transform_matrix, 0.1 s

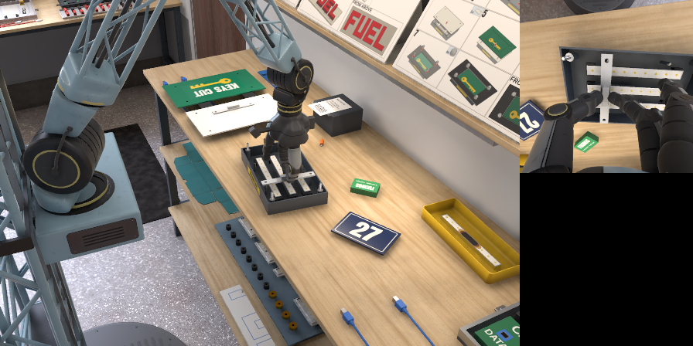R 575 29 68, 0 0 -100, 10 100 0, 7, tips 0 -18 175, 30 95 176, 0 12 177, -30 94 176. Camera 99 -1019 869, 29 77 -57, 93 -37 -2
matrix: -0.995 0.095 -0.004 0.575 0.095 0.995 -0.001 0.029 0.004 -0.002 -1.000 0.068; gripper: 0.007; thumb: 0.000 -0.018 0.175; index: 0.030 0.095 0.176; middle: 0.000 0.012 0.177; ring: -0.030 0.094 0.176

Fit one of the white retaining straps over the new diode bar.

matrix: -0.995 0.104 -0.005 0.576 0.104 0.995 -0.001 0.030 0.005 -0.001 -1.000 0.062; gripper: 0.000; thumb: 0.000 -0.008 0.172; middle: 0.000 -0.002 0.171; ring: -0.030 0.095 0.176
